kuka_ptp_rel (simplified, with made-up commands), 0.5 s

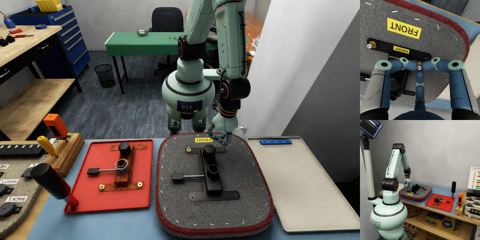R joints -15 26 120 -3 30 -60, 403 105 131, 0 -1 -100, 22 97 -1, 13, tips 0 -15 133, 12 7 132, -12 7 132. Torso joints 312. Base. Camera 866 -80 679, -73 2 -68, 2 100 1

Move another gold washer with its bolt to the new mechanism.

PTP_REL {A1 -1.94, A2 4.53, A3 -1.39, A4 -0.28, A5 -3.28, A6 2.09}
GRIP(0.0)
